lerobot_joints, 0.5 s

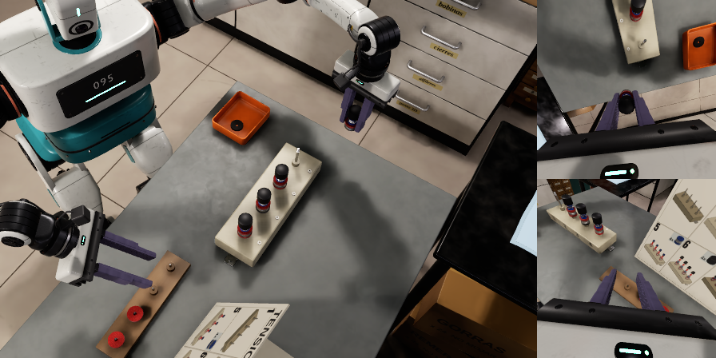R joints 109 61 -91 109 -76 55 -1, 537 -155 104, 47 55 -69, 76 -65 1, 46. L joints 131 38 -124 54 -61 103 111, 537 391 144, 0 0 -100, -98 -21 0, 29. Torso joints 200. Base. Camera 957 -275 1135, -36 36 -86, 63 77 6
{"right_j1.pos": 109.0, "right_j2.pos": 61.3, "right_j3.pos": -91.2, "right_j4.pos": 108.8, "right_j5.pos": -75.9, "right_j6.pos": 55.2, "right_j7.pos": -1.1, "right_grip.pos": 36, "left_j1.pos": 131.2, "left_j2.pos": 38.2, "left_j3.pos": -124.4, "left_j4.pos": 53.7, "left_j5.pos": -61.2, "left_j6.pos": 103.5, "left_j7.pos": 111.4, "left_grip.pos": 23, "t1.pos": 199.9, "forward.pos": 0.0, "left.pos": 0.0, "turn_left.pos": 0.0}

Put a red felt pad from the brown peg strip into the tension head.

{"right_j1.pos": 107.3, "right_j2.pos": 65.2, "right_j3.pos": -91.1, "right_j4.pos": 103.0, "right_j5.pos": -75.5, "right_j6.pos": 54.9, "right_j7.pos": -5.2, "right_grip.pos": 36, "left_j1.pos": 131.3, "left_j2.pos": 38.1, "left_j3.pos": -124.4, "left_j4.pos": 53.6, "left_j5.pos": -61.2, "left_j6.pos": 103.5, "left_j7.pos": 111.3, "left_grip.pos": 0, "t1.pos": 199.5, "forward.pos": -0.1, "left.pos": 0.0, "turn_left.pos": 0.0}
